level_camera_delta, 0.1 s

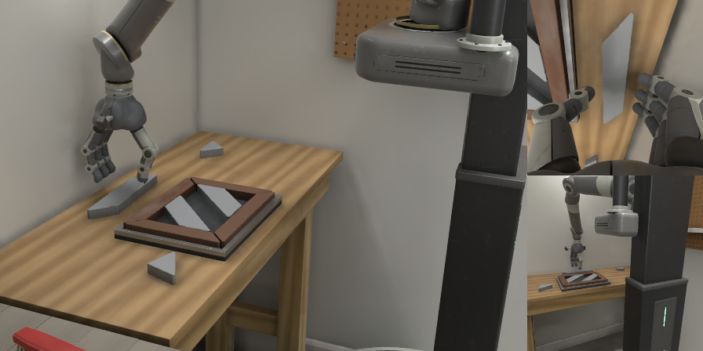R -298 568 1515, 0 100 0, -96 0 29, 70, tips 0 -48 176, 30 46 179, 0 46 178, -30 46 179. Camera 639, 1 35 94, 100 -3 0

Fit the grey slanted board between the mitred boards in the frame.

R501502499500500500501t500499500i500500500m500500500r500500500
